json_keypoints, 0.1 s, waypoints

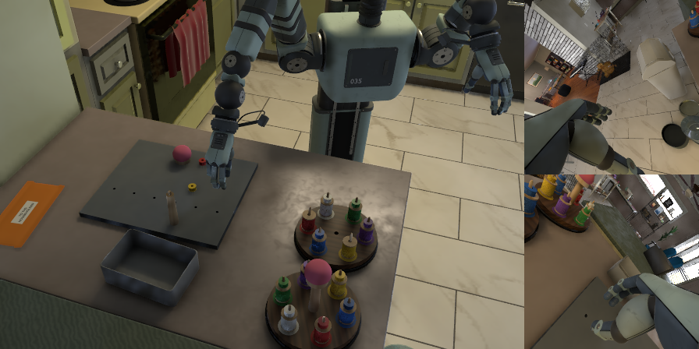R 477 -440 110, 2 0 -100, 92 -39 2, 32, tips 12 17 105, 20 61 105, 5 61 106, -8 34 56. L 446 167 280, 0 0 -100, -96 -29 0, 81, tips 13 10 103, 18 -89 104, 3 -89 105, -11 -90 102. Base. Camera 1383 -436 910, -75 7 -66, 9 100 0
{"right": {"points": [474.6, -440.1, 229.9, 453.2, -429.6, 109.5, 501.0, -449.6, 110.4], "thumb": [12.3, 17.1, 104.8], "index": [19.9, 61.4, 105.5], "middle": [4.9, 61.5, 105.8], "ring": [-8.2, 33.9, 55.5]}, "left": {"points": [446.2, 167.6, 400.4, 398.1, 152.6, 280.4, 494.4, 181.9, 280.3], "thumb": [12.6, 10.3, 103.3], "index": [17.7, -89.0, 104.3], "middle": [3.4, -89.5, 105.3], "ring": [-10.6, -90.1, 102.1]}, "base": [0.0, 0.0, 0.000]}

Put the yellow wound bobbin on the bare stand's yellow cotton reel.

{"right": {"points": [432.3, -493.5, 201.3, 410.6, -480.6, 81.2, 455.8, -505.0, 81.4], "thumb": [12.2, 16.9, 104.8], "index": [19.9, 61.5, 105.5], "middle": [4.9, 61.6, 105.8], "ring": [-8.2, 34.2, 54.0]}, "left": {"points": [446.4, 167.8, 400.3, 398.4, 152.8, 280.3, 494.6, 182.2, 280.2]}, "base": [0.3, -0.6, 0.000]}
